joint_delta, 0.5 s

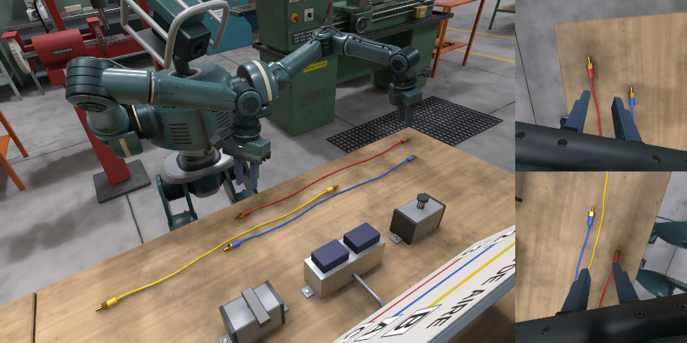R joints 131 0 -108 100 -57 78 -35, 346 40 145, 9 -15 -98, -85 -53 0, 32. L joints 52 114 -55 98 94 -82 66, 270 639 109, 5 20 -98, 97 -23 0, 33. Torso joints 321. Base. Camera 938 -144 632, -75 28 -59, 41 91 -9

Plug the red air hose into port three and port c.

R502423434518536442732501 L479491458477467540631497 B500500500
